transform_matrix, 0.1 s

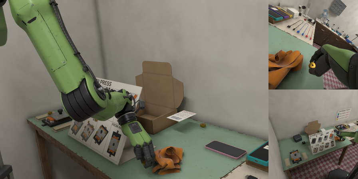R 212 -410 57, -1 -5 -100, -78 -62 4, 16, tips 15 31 124, 24 62 125, 6 62 125, -10 42 56. Base. Camera -593 -587 528, 94 22 -26, 20 -97 -10
matrix: 0.622 -0.783 -0.015 0.212 -0.782 -0.621 -0.047 -0.410 0.028 0.041 -0.999 0.057; gripper: 0.016; thumb: 0.015 0.031 0.124; index: 0.024 0.062 0.125; middle: 0.006 0.062 0.125; ring: -0.010 0.042 0.056
base: 0.000 0.000 0.000

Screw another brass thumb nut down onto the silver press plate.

matrix: 0.625 -0.780 -0.010 0.213 -0.779 -0.624 -0.059 -0.416 0.040 0.045 -0.998 0.060; gripper: 0.001; thumb: 0.018 0.050 0.118; index: 0.022 0.051 0.122; middle: 0.005 0.053 0.121; ring: -0.010 0.041 0.056
base: 0.000 0.000 -0.001
